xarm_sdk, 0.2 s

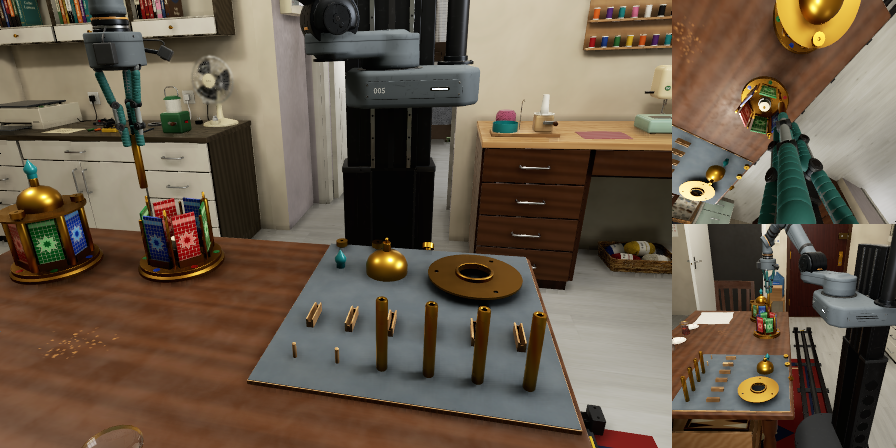R 319 -517 269, 0 0 -100, -29 -96 0, 14. Base. Camera 1176 -21 430, -92 -10 -37, -9 100 -4
arm.set_servo_cartesian([319.1, -516.9, 269.0, 179.8, 0.2, -16.9])
arm.set_gripper_position(92)
base.move(0.0, 0.0, 0.0)

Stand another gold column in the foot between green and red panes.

arm.set_servo_cartesian([319.1, -516.8, 259.5, 179.8, 0.2, -17.0])
arm.set_gripper_position(1)
base.move(0.0, -0.2, 0.0)
